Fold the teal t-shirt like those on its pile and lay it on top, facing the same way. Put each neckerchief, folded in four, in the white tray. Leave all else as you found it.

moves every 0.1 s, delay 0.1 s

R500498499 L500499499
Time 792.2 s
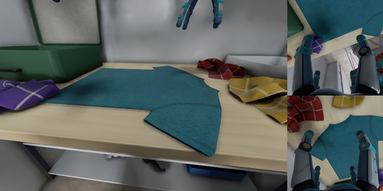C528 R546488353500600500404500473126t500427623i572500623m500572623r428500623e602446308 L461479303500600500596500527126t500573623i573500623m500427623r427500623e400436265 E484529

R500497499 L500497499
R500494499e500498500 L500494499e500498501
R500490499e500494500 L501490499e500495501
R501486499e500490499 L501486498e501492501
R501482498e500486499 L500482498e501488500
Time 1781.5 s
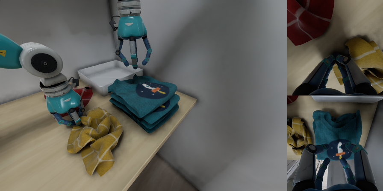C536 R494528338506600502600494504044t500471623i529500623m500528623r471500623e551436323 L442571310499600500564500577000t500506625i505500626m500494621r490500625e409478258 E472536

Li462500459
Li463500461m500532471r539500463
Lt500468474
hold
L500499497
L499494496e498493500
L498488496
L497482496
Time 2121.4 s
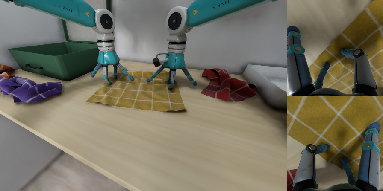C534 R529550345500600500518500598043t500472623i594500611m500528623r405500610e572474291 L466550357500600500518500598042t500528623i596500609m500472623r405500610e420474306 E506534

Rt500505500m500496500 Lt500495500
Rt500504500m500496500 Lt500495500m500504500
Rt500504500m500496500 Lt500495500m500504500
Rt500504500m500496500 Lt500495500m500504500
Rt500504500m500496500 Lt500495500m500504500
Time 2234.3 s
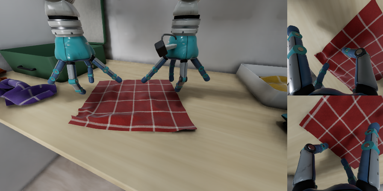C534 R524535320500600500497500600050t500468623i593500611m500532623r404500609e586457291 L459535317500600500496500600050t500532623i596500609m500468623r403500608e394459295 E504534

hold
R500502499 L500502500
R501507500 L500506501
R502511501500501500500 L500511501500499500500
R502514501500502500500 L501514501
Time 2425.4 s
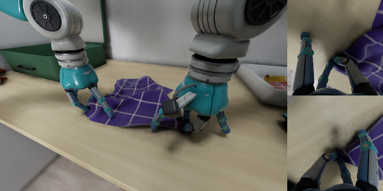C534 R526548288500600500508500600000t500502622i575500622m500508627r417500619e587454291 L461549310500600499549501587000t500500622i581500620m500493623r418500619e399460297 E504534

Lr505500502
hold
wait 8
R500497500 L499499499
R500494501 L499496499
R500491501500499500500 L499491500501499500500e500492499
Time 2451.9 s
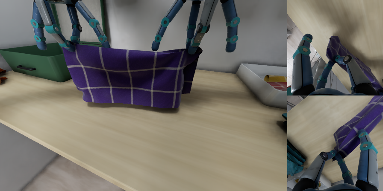C534 R526508307500600500508500600000t500496624i575500622m500508624r424500622e592435283 L462508312500600500509500600000t500503622i575500622m500492621r424500622e395438289 E504534

R497490477500499500500e500489494 L497490476
R497492481e500490495 L497492480
R499495486 L498495485
R500497492 L499497492
hold
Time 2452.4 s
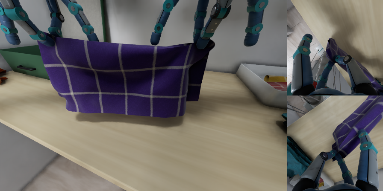C534 R524504297500600500508500600000t500496624i575500622m500508624r424500622e592430281 L460504302500600500508500600000t500503622i575500622m500492621r424500622e391434285 E504534

hold
hold
hold
hold
hold
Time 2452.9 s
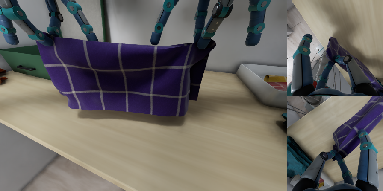C534 R524504297500600500508500600000t500496624i575500622m500508624r424500622e593430281 L460504301500600500508500600000t500503622i575500622m500492621r424500622e391434285 E504534

hold
hold
hold
hold
hold
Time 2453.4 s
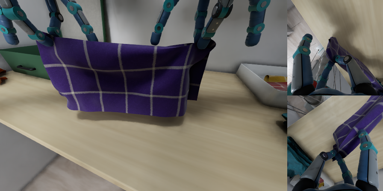C534 R524504297500600500508500600000t500496624i575500622m500508624r424500622e593430281 L460504301500600500508500600000t500503622i575500622m500492621r424500622e391434285 E504534

hold
hold
hold
hold
hold
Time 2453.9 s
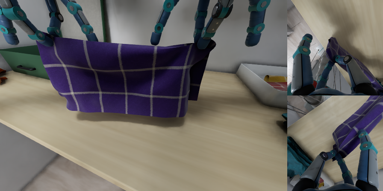C534 R524504297500600500508500600000t500496624i575500622m500508624r424500622e593430281 L460504301500600500508500600000t500503622i575500622m500492621r424500622e391434285 E504534

hold
hold
hold
R500499499500502500500
R500499499500504500500
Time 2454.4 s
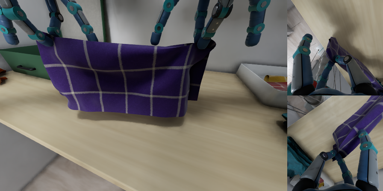C534 R524504297500600500508500600000t500496624i575500622m500508624r424500622e593430281 L460504301500600500508500600000t500503622i575500622m500492621r424500622e391434285 E504534

R500499499500507500500
R500499499500508500500 L500499499
R501499499500510500500
R501499499500511500500
R501499499500511500500 L500500499
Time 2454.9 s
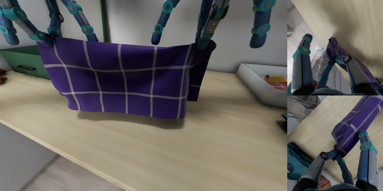C534 R525504297500600500523500597000t500496624i575500622m500508624r424500622e592429280 L460504301500600500508500600000t500503622i575500622m500492621r424500622e391434285 E504534

R500499499500511500500
R501500499500512500500
R501500499500512500500
R501499499500510500500e497495498
R500499499500509500500 L499499499
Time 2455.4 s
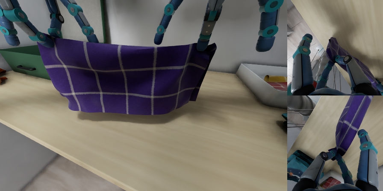C534 R525505296500600500544500590000t500496624i575500622m500508624r424500622e592429280 L460505301500600500508500600000t500503622i575500622m500492621r424500622e391435285 E504534

R500499499500507500500
R501499499500505500500
hold
L500499499
hold
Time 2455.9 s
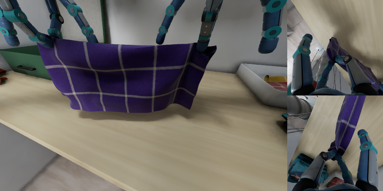C534 R525505296500600500552501585000t500496624i575500622m500507623r424500622e592427279 L460505301500600500508500600000t500503622i575500622m500492621r424500622e391435285 E504534

hold
hold
hold
hold
hold
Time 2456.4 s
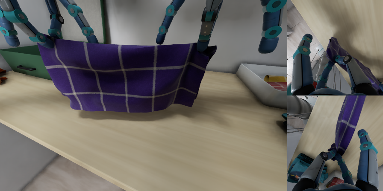C534 R525505296500600500552501586000t500496624i575500622m500508623r424500622e592427279 L460505301500600500508500600000t500503622i575500622m500492621r424500622e391435285 E504534

hold
hold
hold
hold
hold
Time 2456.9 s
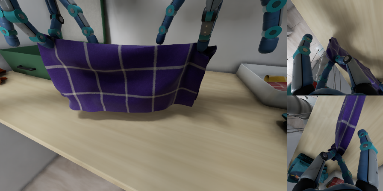C534 R525505296500600500552501586000t500496624i575500622m500508623r424500622e592427279 L460505301500600500508500600000t500503622i575500622m500492621r424500622e391435285 E504534

hold
hold
hold
hold
hold
hold
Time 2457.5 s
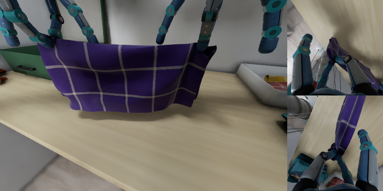C534 R525505296500600500552501586000t500496624i575500622m500508623r424500622e592427279 L460505301500600500508500600000t500503622i575500622m500492621r424500622e391435285 E504534

R500500500 L500501500500497500500
R500503500500498499500 L500503500500494500500
R500506501500496499500 L500505501500490500500
R500507502500496500500 L500507502500488500500e502499501
R501509504500496501500 L501509504500488500500
R501510506499495500500 L501510506499489500500
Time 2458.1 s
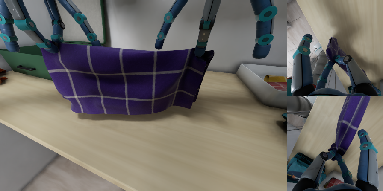C534 R525507297500600499548500588000t500496624i575500622m500508623r424500622e591429280 L460508302500600500494500600000t500503622i575500622m500492621r424500622e392435286 E504534

R501511510498495500500 L501511510498493500500
R501512514497496500500 L501512514497497501500
R502512518497497500500 L501511518497500501500
R502512519497497501500 L501511520497500500500
R501512518496496501500 L500512519497501500500
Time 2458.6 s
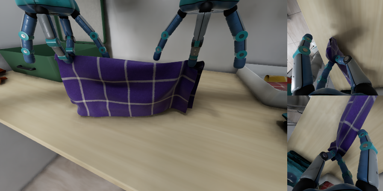C534 R526514304500600495540504591000t500496624i575500622m500508623r424500622e590436284 L461514309499600495483504599000t500503622i575500622m500492621r424500622e395439290 E504534

R501511518496495501500 L501512517496502500500
R502512517497496501500 L501512516496503500500
R501513516497496501500 L501513516496504500500
R501512515496495500500 L501512516496504500500
R501512516496495500500 L501512516496503499500
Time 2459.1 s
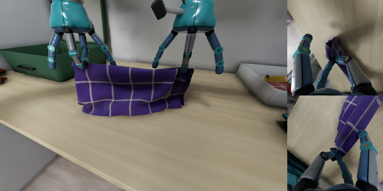C534 R526522314498599488533512594000t500496624i575500622m500507623r424500622e588445288 L462522319499599488488512599000t500503622i575500622m500492621r424500622e400446295 E504534

R502513516496495501500m500462464 L501513515497503499500
R502514515496496501500 L501513515497504500500
R501513515497496501500 L500513516496504500500
R501513515497496501500 L500513516496503500500
R501514515496497501500 L501514515496503500500
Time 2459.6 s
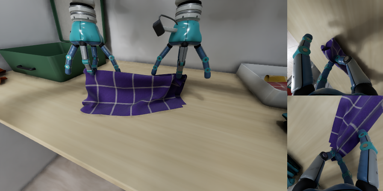C534 R527530323498598480524520595000t500496624i575500622m500507623r424500622e583455291 L462529328498598480495520598000t500503622i575500622m500492621r424500622e406454299 E504534

R502514515496497501500 L501514515496503499500
R502515515497497501500 L501514514497503499500
R501515515497497501500 L501514513497503499500
R501515513497496501500 L500515513497503500500
R501515512497496501500 L500516512497503500500
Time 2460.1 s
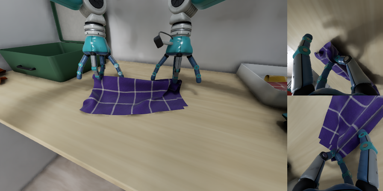C534 R528538331498596472518528594000t500496624i575500622m500507623r424500622e575466294 L463538336498596473500527596000t500503622i575500622m500492621r424500622e415463302 E504534

R501515511498497501500 L500515511497503500500
R501514508498497501500 L500513509498502499500
R501510506 L500510506499501499500
R500507504500499500500 L500507503499501500500
R501503502500499500500 L500504501
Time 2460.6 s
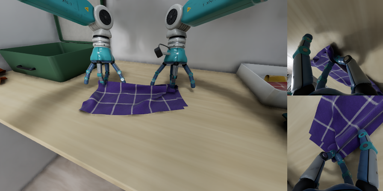C534 R528546337497595467512533594000t500496625i575500622m500507623r424500622e564476293 L463546342498595468505532595000t500503622i575500622m500492621r424500622e423472304 E504534

hold
R500499499
hold
hold
R501498500 L500498500
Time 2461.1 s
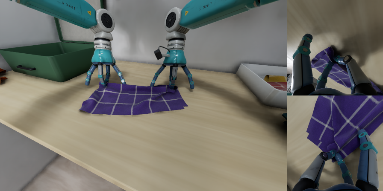C534 R528548338497594467511533594000t500496625i575500622m500507623r424500622e562477293 L463548342497594467505533594000t500503622i575500622m500492621r424500622e425473304 E504534

R501498501t500526480i504500498m500467472r496500499 L500498501t500480484i504500498m500528478r496500498
R501498501t500508492i511500494m500486490r487500493 L500498502t500496495i513500493m500512493r488500494
R502498501t500499497i516500491m500498498r482500488 Lt500507500i515500491m500498501r483500490
R502498501t500488499i513500492m500510500 L500498501t500517501i514500491m500487502r485500490
R501498501t500493500i511500492m500506501r490500492 L500498501t500511502i510500492m500490503r491500493
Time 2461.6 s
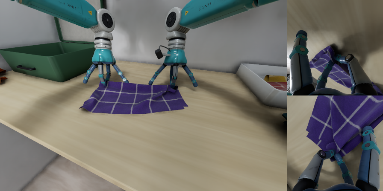C534 R529547338497594467511533594000t500493623i588500615m500507622r411500614e561478293 L463547343497594467505533594002t500508622i587500615m500492621r411500615e426474304 E504534

R501499501t500488500i507500494m500513501r495500496 L500498501t500513501i507500494m500486502
R501499501t500496500m500505501 L500498501t500504500m500495501r497500497
R501498501t500490500m500511500 Lt500510500m500489500
R501497501t500497500i502500498m500504500 L501498500t500503500m500496500r498500498
R501498501t500490500m500511500 L501498501t500508500m500491500r498500498
